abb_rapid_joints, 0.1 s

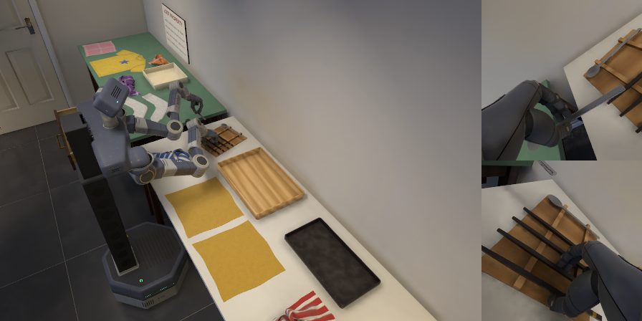R joints -8 69 -71 63 33 -73 54, 573 131 828, 0 0 -100, 97 25 0, 47, tips 15 16 124, 24 78 125, 6 78 125, -10 40 66, -22 39 60. L joints -16 76 66 81 -42 -87 -48, 599 353 931, 0 0 -100, -100 -9 0, 5, tips 16 -35 124, 24 -55 125, 7 -56 125, -11 -43 56, -22 -42 51. Torso joints 487. Base. Camera -98 -1405 2159, 38 65 -66, 87 -50 0
T_ROB_R: MoveAbsJ [-7.8,68.9,-70.6,63.0,33.0,-73.5,54.2], vmax, fine, tool0;
T_ROB_R: g_MoveTo 46.6;
T_ROB_R: Set_thumb [14.6,16.1,124.1];
T_ROB_R: Set_index [23.7,77.7,125.4];
T_ROB_R: Set_middle [6.0,77.8,125.1];
T_ROB_R: Set_ring [-9.8,40.1,66.5];
T_ROB_R: Set_little [-21.7,38.6,59.7];
T_ROB_L: MoveAbsJ [-16.3,75.8,65.5,81.4,-41.9,-87.2,-48.3], vmax, fine, tool0;
T_ROB_L: g_MoveTo 4.9;
T_ROB_L: Set_thumb [15.8,-35.4,124.1];
T_ROB_L: Set_index [24.0,-54.8,125.4];
T_ROB_L: Set_middle [7.1,-56.0,125.0];
T_ROB_L: Set_ring [-10.5,-42.7,55.5];
T_ROB_L: Set_little [-22.2,-42.2,50.7];
Set_torso [487.2];
Set_base [0.0,0.0,0.0];

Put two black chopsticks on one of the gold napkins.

T_ROB_R: g_MoveTo 38.8;
T_ROB_R: Set_thumb [14.6,20.1,124.1];
T_ROB_R: Set_index [23.7,72.8,125.4];
T_ROB_R: Set_middle [6.0,72.9,125.1];
T_ROB_R: Set_ring [-9.9,40.2,66.6];
T_ROB_R: Set_little [-21.5,38.6,59.6];
T_ROB_L: g_MoveTo 0.0;
T_ROB_L: Set_thumb [18.2,-52.5,118.1];
T_ROB_L: Set_index [21.7,-46.0,121.7];
T_ROB_L: Set_middle [6.1,-48.5,121.6];
T_ROB_L: Set_ring [-10.8,-42.9,55.3];
T_ROB_L: Set_little [-21.8,-42.2,50.6];
